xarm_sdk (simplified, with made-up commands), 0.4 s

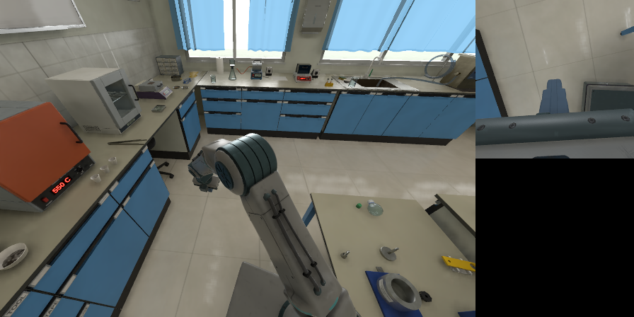R 416 474 189, 24 4 -97, 12 -99 -1, 0. Base. Camera 2 179 843, 70 25 -67, 34 -94 0
arm.set_servo_cartesian([416.3, 473.7, 188.6, -179.2, -14.3, 6.5])
arm.set_gripper_position(0)
base.move(0.0, 0.0, 0.0)

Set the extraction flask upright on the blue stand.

arm.set_servo_cartesian([416.1, 473.7, 188.7, -179.2, -14.3, 6.5])
base.move(115.9, -0.2, -0.4)
